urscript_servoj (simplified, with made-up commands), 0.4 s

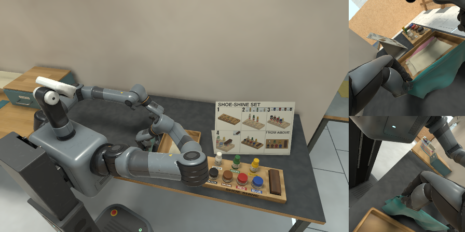R joints 79 102 -93 135 -48 52 100, 308 -137 133, 0 3 -100, -27 96 3, 0, tips 18 37 123, 24 52 125, 6 46 124, -14 43 56. L joints 72 44 -66 112 79 -55 8, 506 -92 134, -1 -3 -100, -27 96 -2, 0, tips 18 -33 122, 23 -46 124, 6 -40 121, -14 -43 56. Torso joints 586. Base. Camera -230 -667 994, 64 40 -66, 51 -86 -3
right: servoj([1.3734, 1.7867, -1.6307, 2.3609, -0.8306, 0.9114, 1.7385])
right: rq_move(255)
right: set_thumb([0.018, 0.037, 0.123])
right: set_index([0.024, 0.052, 0.125])
right: set_middle([0.006, 0.046, 0.124])
right: set_ring([-0.014, 0.043, 0.056])
left: servoj([1.2587, 0.7624, -1.1534, 1.9543, 1.3736, -0.9605, 0.1455])
left: rq_move(255)
left: set_thumb([0.018, -0.033, 0.122])
left: set_index([0.023, -0.046, 0.124])
left: set_middle([0.006, -0.040, 0.121])
left: set_ring([-0.014, -0.043, 0.056])
set_torso([0.586])
set_base([0.000, 0.000, 0.0000])

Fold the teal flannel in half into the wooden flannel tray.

right: servoj([1.3335, 1.8569, -1.6452, 2.3023, -0.7933, 0.9796, 1.6013])
right: set_thumb([0.021, 0.066, 0.109])
right: set_index([0.022, 0.032, 0.116])
right: set_middle([0.006, 0.033, 0.115])
right: set_ring([-0.013, 0.042, 0.057])
left: servoj([1.3042, 0.6400, -1.1947, 1.8297, 1.3460, -0.9427, 0.1573])
left: set_thumb([0.020, -0.059, 0.111])
left: set_index([0.022, -0.031, 0.116])
left: set_middle([0.006, -0.032, 0.116])
left: set_ring([-0.013, -0.043, 0.056])
set_torso([0.585])
set_base([0.000, 0.000, -0.0002])
